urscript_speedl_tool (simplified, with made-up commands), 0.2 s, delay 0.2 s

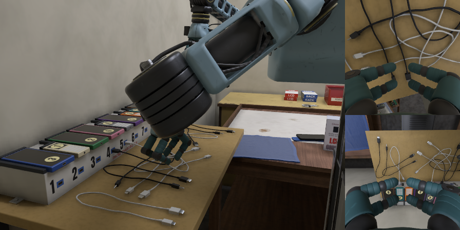R 84 74 1025, -6 100 2, -36 0 -93, 12, tips 19 -14 109, 19 14 109, -19 15 109, -19 -14 109. L -17 305 710, -3 100 5, 66 -2 75, 19, tips 19 17 109, 19 -18 109, -19 -17 109, -19 19 109. Base. Camera 1199, 0 24 97, 100 1 0

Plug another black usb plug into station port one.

right: speedl(in_tool([0.000, 0.000, 0.000, 0.00, 0.00, 0.00]), a=5)
right: rq_move(226)
right: set_thumb([0.000, 0.000, 0.000])
right: set_index([0.000, 0.000, 0.000])
right: set_middle([0.000, 0.000, 0.000])
right: set_ring([0.000, 0.000, 0.000])
left: speedl(in_tool([-0.014, 0.023, -0.003, 0.06, -0.02, -0.53]), a=5)
left: rq_move(232)
left: set_thumb([0.000, -0.018, -0.007])
left: set_index([0.000, 0.020, -0.007])
left: set_middle([0.000, 0.014, -0.009])
left: set_ring([0.000, -0.018, -0.010])
set_base([0.000, 0.000, 0.00])
